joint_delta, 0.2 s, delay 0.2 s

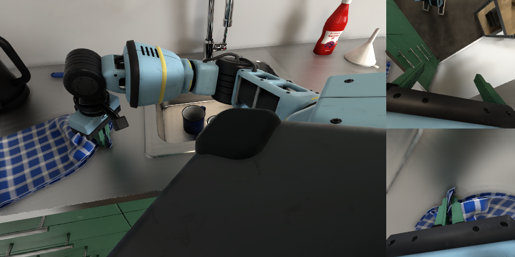R joints 88 42 -63 101 67 -95 40, 541 -225 186, 17 4 -98, -20 98 1, 7. L joints 4 129 36 106 128 -90 35, 416 345 441, 0 0 -100, 0 100 0, 110. Torso joints 437. Camera 142 -65 608, 39 -56 -73, -82 -57 0

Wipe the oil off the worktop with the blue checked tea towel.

R466576518578512509503498 L500500500499500500499500
